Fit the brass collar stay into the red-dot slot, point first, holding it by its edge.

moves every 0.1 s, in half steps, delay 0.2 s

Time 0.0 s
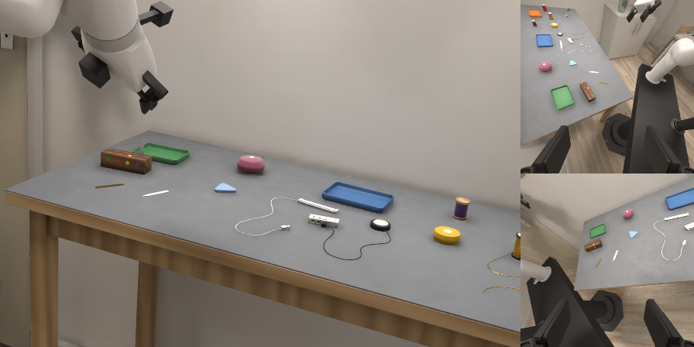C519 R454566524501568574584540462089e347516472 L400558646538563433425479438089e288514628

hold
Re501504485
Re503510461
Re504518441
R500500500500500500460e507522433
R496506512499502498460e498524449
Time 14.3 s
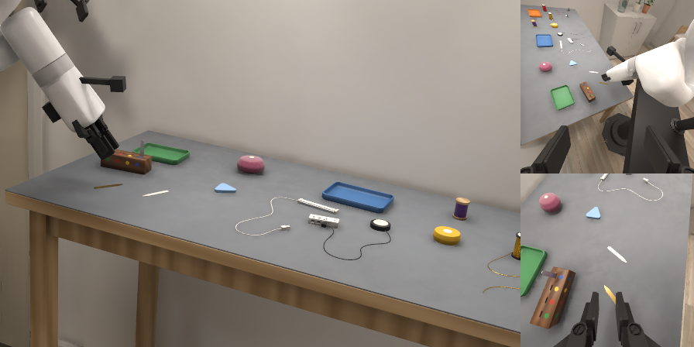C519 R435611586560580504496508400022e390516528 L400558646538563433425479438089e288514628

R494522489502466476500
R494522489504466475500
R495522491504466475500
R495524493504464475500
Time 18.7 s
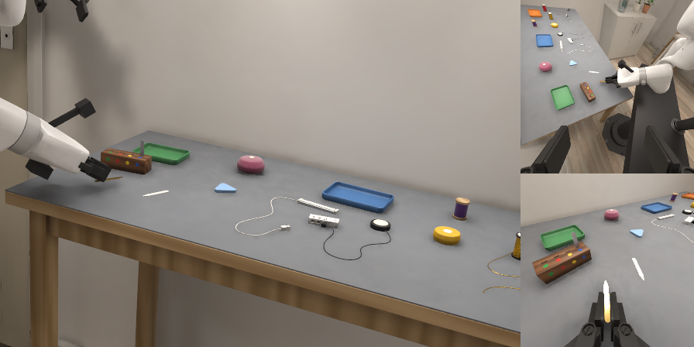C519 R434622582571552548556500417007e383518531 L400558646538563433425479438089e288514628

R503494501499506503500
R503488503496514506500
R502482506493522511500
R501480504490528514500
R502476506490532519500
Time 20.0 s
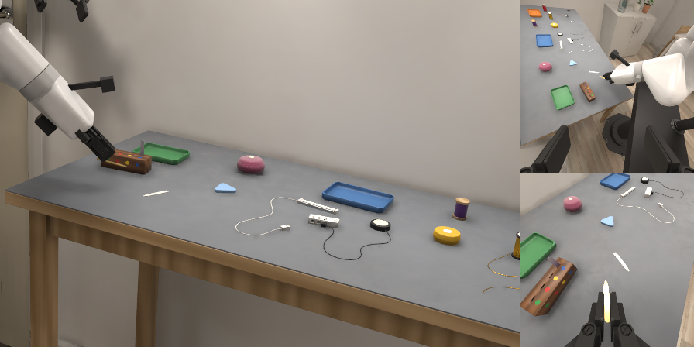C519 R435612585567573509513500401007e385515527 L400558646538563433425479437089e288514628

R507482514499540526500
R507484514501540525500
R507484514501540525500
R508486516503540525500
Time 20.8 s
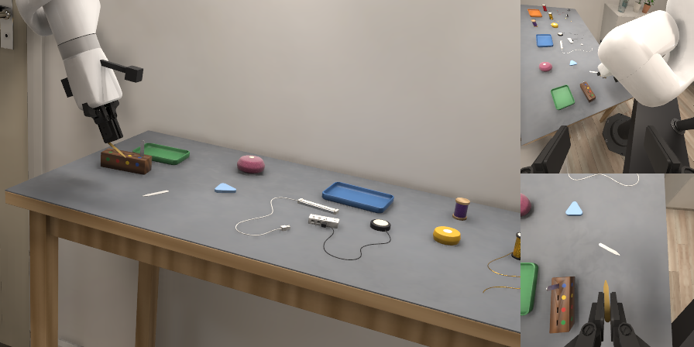C519 R437605591539591483464498407007e399525537 L400558646538563433425479437089e288514628

R504492518510538522500
R506492517514540520500
R504494518514540520500
R504494518515538518500
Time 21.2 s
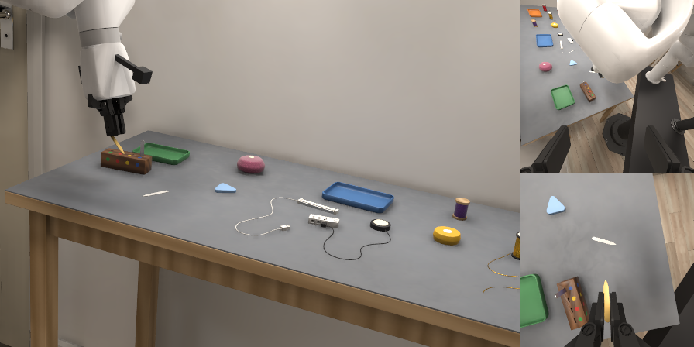C519 R438603594521596482443497418007e406531540 L400558646538563433425479437089e288514628

R502496518515538518500e538514492
R502498518517538517500e541508483
R504498518519538516500e543502478
R502498516521538516500e536494472
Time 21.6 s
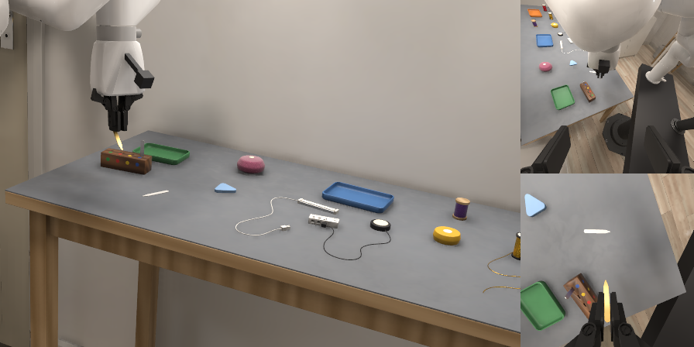C519 R438602597506599488424497435007e412534540 L400558646538563433425479437089e288514628

R498500518520538514500e532488467
R502500516521538511500e531484463
R500502517521538511500e528482460
R500502517522538509500e526478454
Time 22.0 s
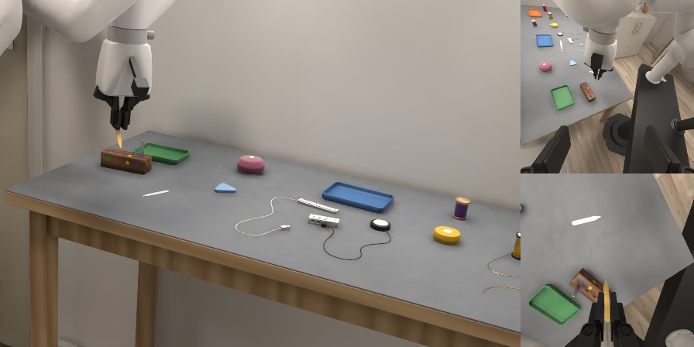C519 R439602600496600499412496452007e419534536 L400558646538563433425479437089e288514628

R499504515522538509500e522476451
R497504516524538506500e517472449
R497506514523538504500e511470449
R497506514524538502500e503468450
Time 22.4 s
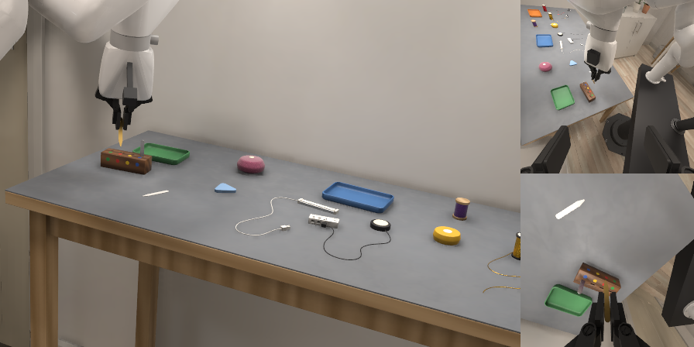C519 R439602604491598516403495478007e423530528 L400558646538563433425479438089e288514628

R497508514524538502500e495466451
R499508513526538501500e485464454
R496512512523538500500e473460461
R496510512523534498500e465462468
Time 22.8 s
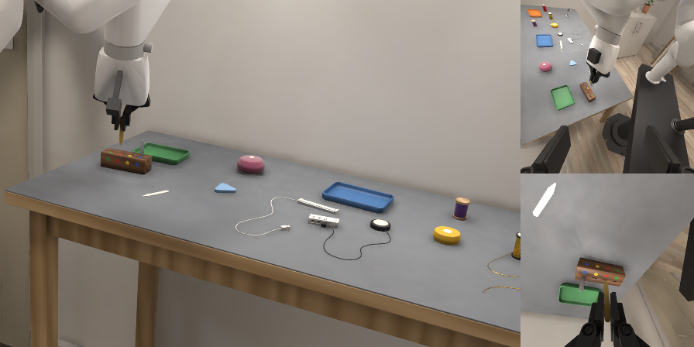C519 R439603607495594533400495501007e424525519 L400558646538563433425479438089e288514628

R495510510520530497500e463466475
R500508506516526496500
R498508505512520498500
R498508507508512497500
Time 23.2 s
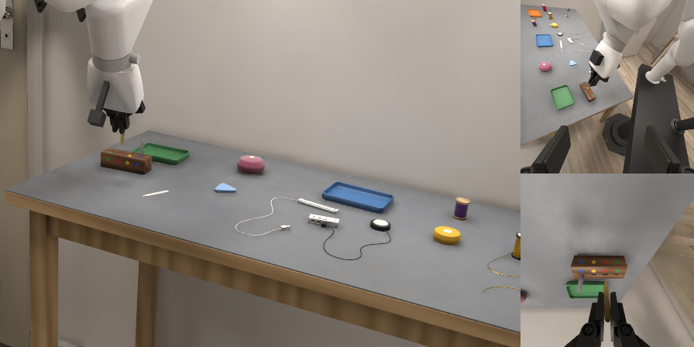C519 R438606609505589546403493523007e419518513 L400558646538563433425479438089e288514628

R502512506
R501510504
hold
hold
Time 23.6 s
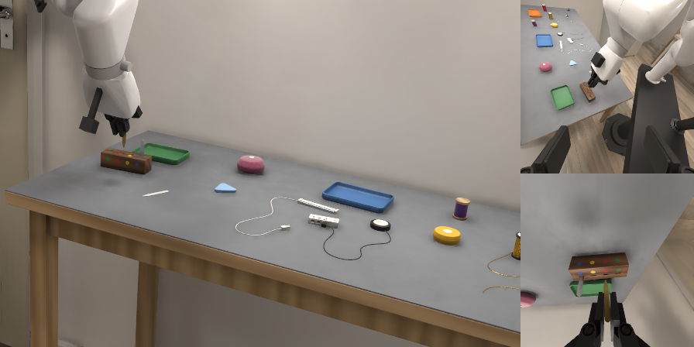C519 R438607610511586550405493532007e414515512 L400558646538563433425479438089e288514628

hold
R497502497
R496506495
R496508495
hold
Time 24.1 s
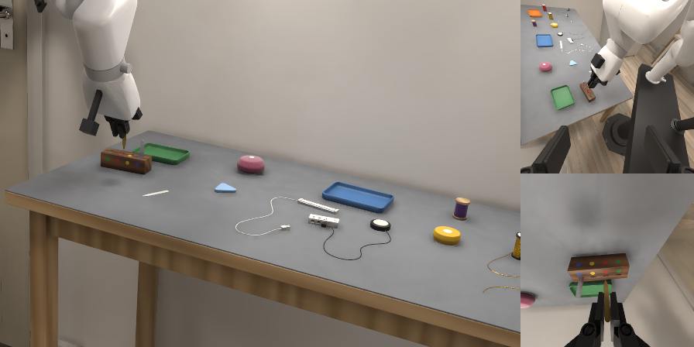C519 R438608610511586550405493532007e414515513 L400558646538563433425479438089e288514628

hold
hold
hold
R500504500
R500506500
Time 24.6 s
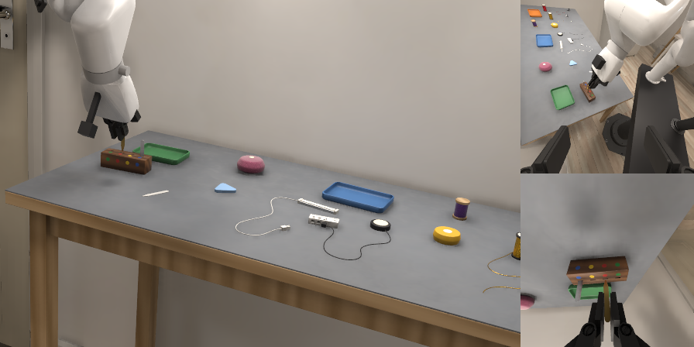C519 R437609610511586550405493531007e414515512 L400558646538563433425479438089e288514628

R499508498
R500506500
R500506500
R500508500
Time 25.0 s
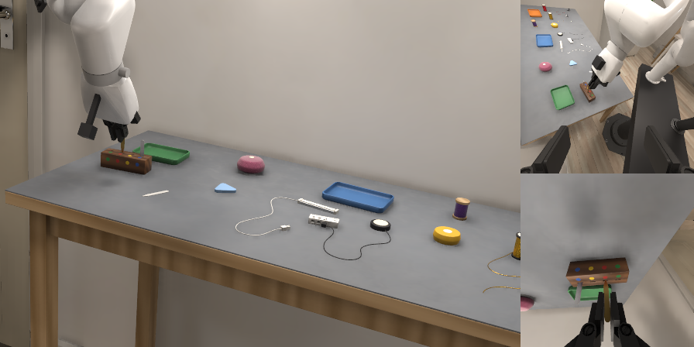C519 R437610610511586550405493531007e414515513 L400558646538563433425479438089e288514628

R500510500
R500512500
R500512500
R500512500
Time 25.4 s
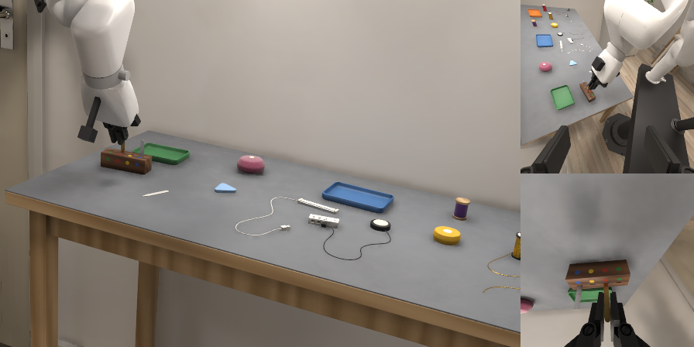C519 R437612610511586550405493532007e414515513 L400558646538563433425479438089e288514628

R498512501
R500514500
R500514500
R500512500
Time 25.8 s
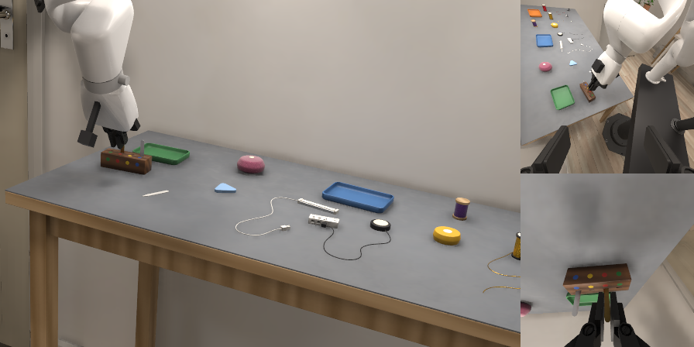C519 R437614610511586550405493531007e414516514 L400558646538563433425479438089e288514628

R498510501
R502510499
R502510499
R499500498
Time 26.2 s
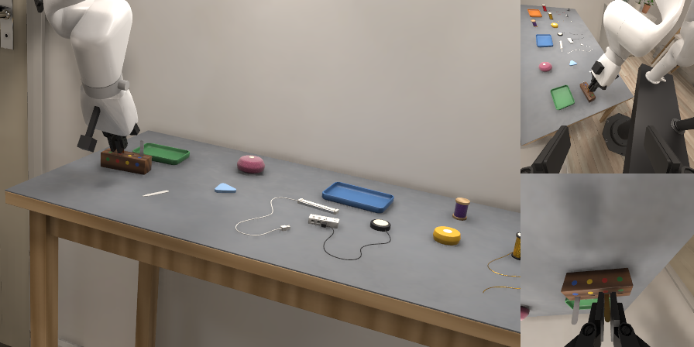C519 R437616610511586550405493531007e414516514 L400558646538563433425479438089e288514628

hold
hold
hold
hold
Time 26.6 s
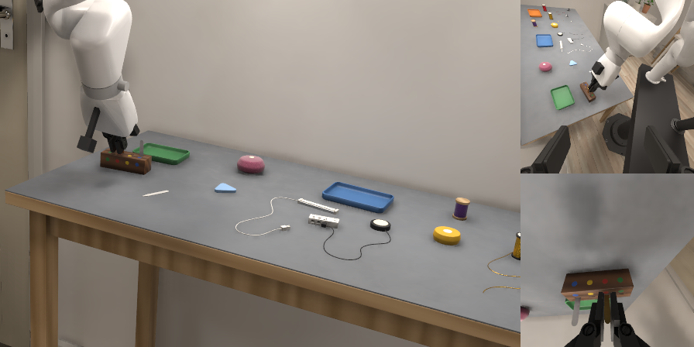C519 R437616610511586550405493531007e414516514 L400558646538563433425479438089e288514628

hold
R502500499500500500519
hold
hold
hold
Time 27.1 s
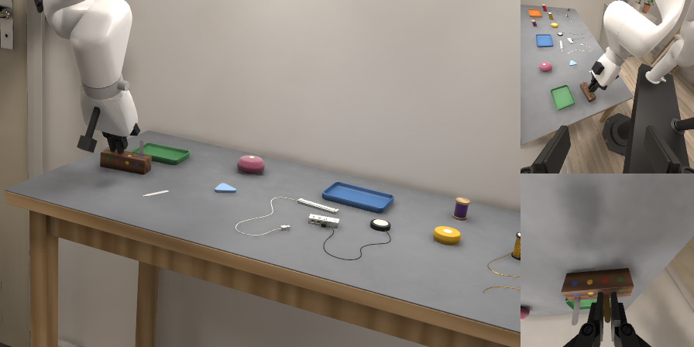C519 R437616610511586550405493531009e414516514 L400558646538563433425479438089e288514628

R498498501
R498494494
R496488489
R495476476
R490464467
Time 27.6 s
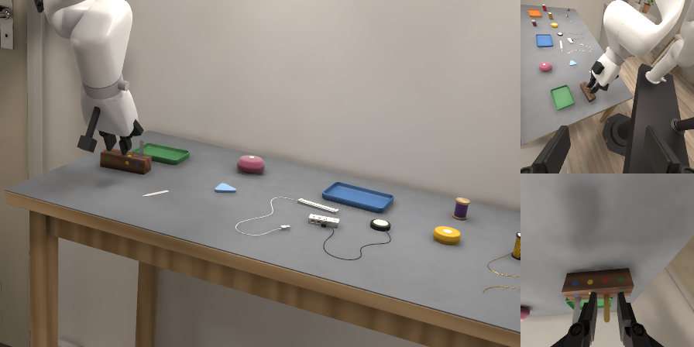C519 R437616609511586550405493531026e414516514 L400558646538563433425479438089e288514628

R489444457
R487434454e486476439
R489432457e490482440
R490442461e496488448
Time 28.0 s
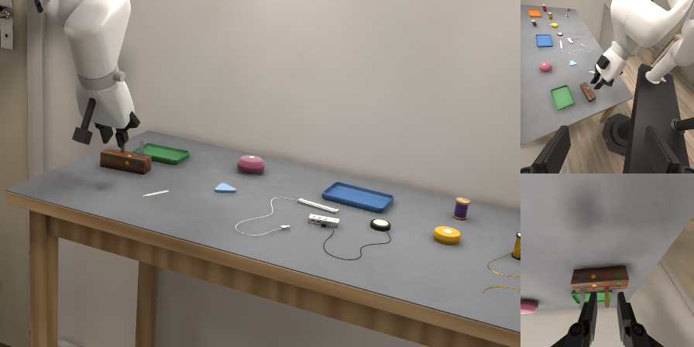C519 R436611605511586550405494532026e411512508 L400558646538563433425479438089e288514628

R492454473
R494468479
R498482488
hold
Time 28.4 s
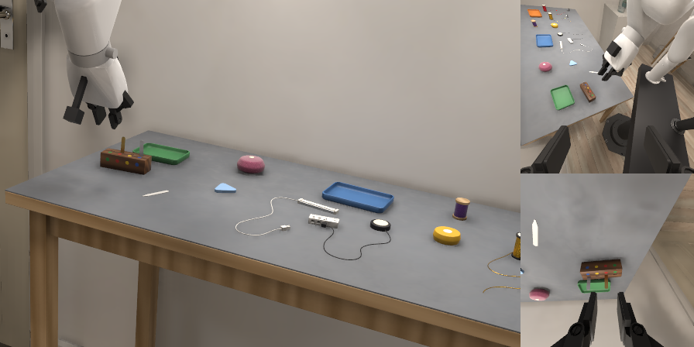C519 R433598597511586550405494532026e408509498 L400558646538563433425479438089e288514628

hold
hold
hold
hold
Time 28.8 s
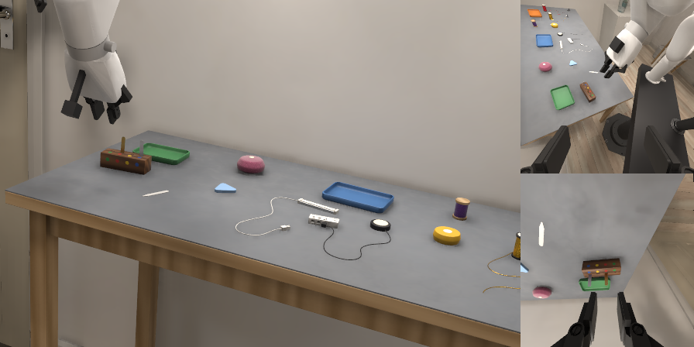C519 R433596595511586550405494532026e408509496 L400558646538563433425479438089e288514628

hold
hold
hold
hold
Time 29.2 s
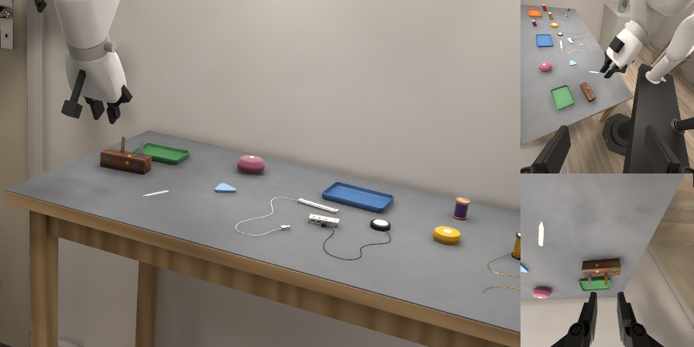C519 R433596595511586550405494531026e408509496 L400558646538563433425479438089e288514628

hold
hold
hold
hold
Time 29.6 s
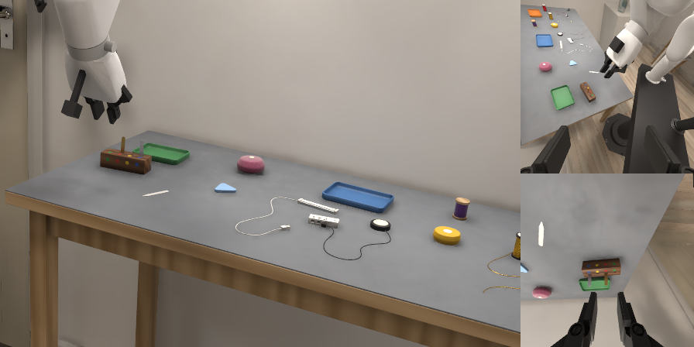C519 R433596595511586550405494531026e408509496 L400558646538563433425479438089e288514628

done
